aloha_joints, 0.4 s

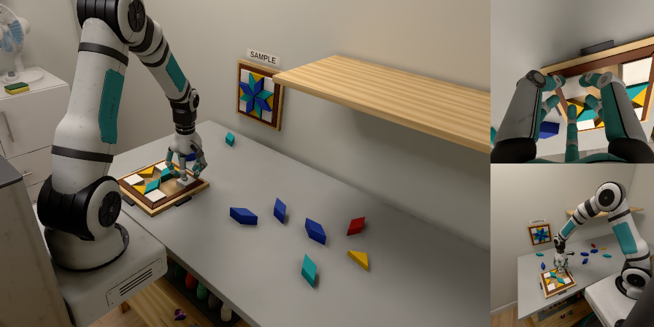R joints -27 25 114 1 41 -83, 486 222 63, 0 1 -100, -34 94 1, 47, tips 0 -32 147, 30 -9 147, 19 25 147, -19 25 147, -30 -10 147. Torso joints 622. Base. Camera -145 -577 722, 64 56 -52, 68 -74 4
[-0.475, 0.430, 1.991, 0.013, 0.717, -1.448, 0.30, 0.000, -0.032, 0.147, 0.030, -0.009, 0.147, 0.019, 0.025, 0.147, -0.019, 0.025, 0.147, -0.030, -0.010, 0.147, 0.622, 0.000, 0.000, 0.000]

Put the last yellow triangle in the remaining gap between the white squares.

[-0.270, 0.389, 2.056, -0.003, 0.690, -1.573, 0.30, 0.000, -0.032, 0.147, 0.030, -0.009, 0.147, 0.019, 0.025, 0.147, -0.019, 0.025, 0.147, -0.030, -0.010, 0.147, 0.622, 0.000, 0.000, 0.000]
